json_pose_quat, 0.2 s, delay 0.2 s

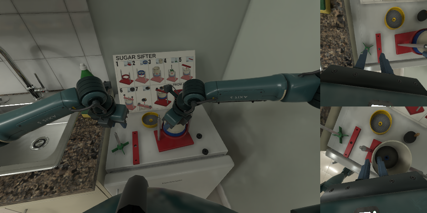R 456 -100 997, 27 25 -93, 67 -75 -1, 21. L 464 95 1022, 28 -9 -95, -29 -96 0, 36. Base. Head -8 43. Camera 111 -12 1425, 72 -11 -68, -15 -99 0
{"right": {"position": [0.456, -0.100, 0.997], "rotation": [0.068, -0.918, -0.350, -0.171], "gripper": 0.021}, "left": {"position": [0.464, 0.095, 1.022], "rotation": [0.025, 0.978, -0.145, 0.149], "gripper": 0.036}, "base": [0.000, 0.000, 0.000], "head": [-0.148, 0.751]}

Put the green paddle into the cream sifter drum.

{"right": {"position": [0.454, -0.101, 1.032], "rotation": [0.067, -0.923, -0.343, -0.163], "gripper": 0.040}, "left": {"position": [0.450, 0.115, 1.017]}}
